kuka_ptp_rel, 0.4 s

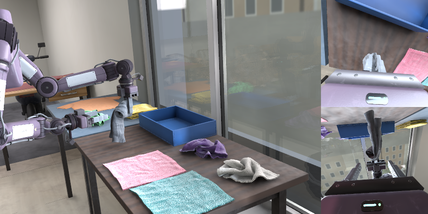R joints -18 16 -53 104 42 9 4, 424 4 177, 97 24 -3, -24 97 3, 81. L joints 33 -13 -9 67 -26 -103 -129, 581 43 160, 0 0 -100, 20 -98 0, 11. Torso joints 847. Base. Camera 46 -1353 544, 44 87 -25, 88 -47 -8

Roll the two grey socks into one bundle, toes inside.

R: PTP_REL {A1 7.36, A2 -4.86, A3 2.85, A4 -6.94, A5 -3.76, A6 -3.23, A7 1.31}
L: PTP_REL {A1 0.06, A2 0.01, A3 0.00, A4 -0.11, A5 0.02, A6 0.04, A7 -0.01}
L: GRIP(5.4)
